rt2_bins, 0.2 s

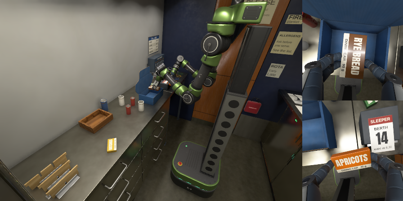R 451 -200 1017, 23 1 -97, -5 -100 -2, 85, tips 0 -53 145, 12 48 147, -12 51 146. L 527 0 1016, 31 0 -95, 0 -100 0, 52, tips 0 35 145, 12 -33 147, -12 -34 147. Base. Camera 36 1093 1580, 38 -77 -51, -89 -45 2

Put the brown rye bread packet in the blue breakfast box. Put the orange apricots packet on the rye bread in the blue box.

0 142 142 128 127 135 132 113 128 128 128 128 128 128 128 128 128 142 126 125 128 128 128 181 128 128 128 128 128 128 128 128 128 128 128 128
